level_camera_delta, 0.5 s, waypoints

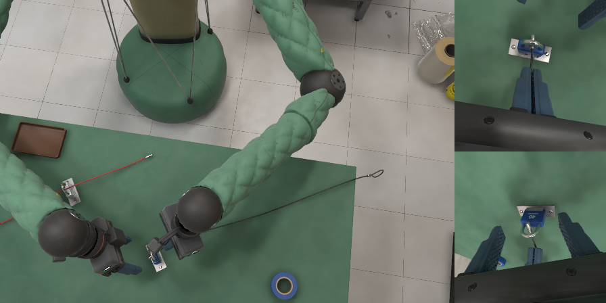R -213 951 46, 41 90 -14, -42 32 85, 70. L -130 966 71, -40 88 -25, -44 5 89, 1. Camera 1034, 1 96 30, 100 -1 0

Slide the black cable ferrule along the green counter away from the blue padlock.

R521541488499501500458 L483511489500500500499
